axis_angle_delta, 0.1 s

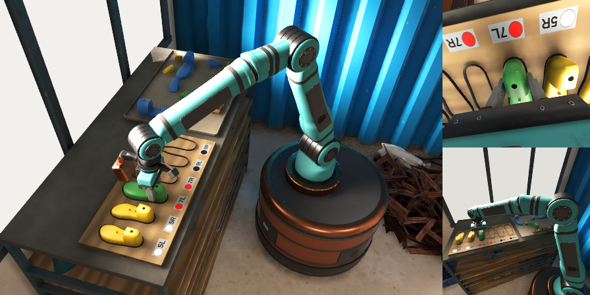R 532 615 42, 0 0 -100, -11 99 0, 43. Camera 61 1299 1025, 24 -68 -70, -94 -34 1

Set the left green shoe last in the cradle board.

position: 0.0 0.0 -0.2; rotation: -0.72 0.70 0.04 0.1; gripper: 5.7
